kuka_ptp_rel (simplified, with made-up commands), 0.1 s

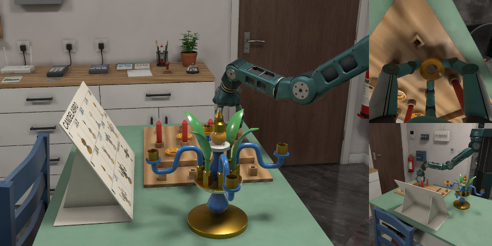R joints 11 46 56 -15 -64 -157, 662 -143 44, 0 0 -100, -84 54 0, 49, tips 0 -30 152, 30 17 152, -30 17 152. Torso joints 716. Base. Camera -14 1181 571, 51 -79 -32, -84 -54 -1

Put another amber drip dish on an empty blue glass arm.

PTP_REL {A1 -0.31, A2 -0.51, A3 4.67, A4 -0.47, A5 -3.52, A6 -0.59}
GRIP(34.7)
